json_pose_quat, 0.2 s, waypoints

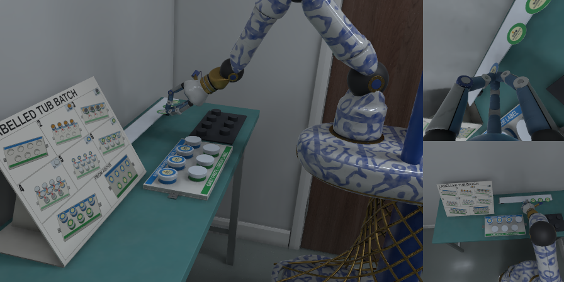R 654 -41 108, 80 -5 -60, -60 4 -80, 0, tips 0 -3 143, 5 6 146, -4 6 146. Base. Camera 308 1246 578, 14 -91 -40, -98 -18 6
{"arm": {"position": [0.654, -0.041, 0.108], "rotation": [0.307, -0.612, 0.653, -0.324], "gripper": 0.000, "thumb": [0.000, -0.003, 0.143], "index": [0.005, 0.006, 0.146], "middle": [-0.004, 0.006, 0.146]}, "base": [0.000, 0.000, 0.000]}

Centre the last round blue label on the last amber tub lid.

{"arm": {"position": [0.591, 0.015, 0.091], "rotation": [0.262, -0.632, 0.675, -0.275], "gripper": 0.041, "thumb": [0.000, 0.019, 0.125], "index": [-0.029, -0.017, 0.111], "middle": [0.030, -0.017, 0.111]}}
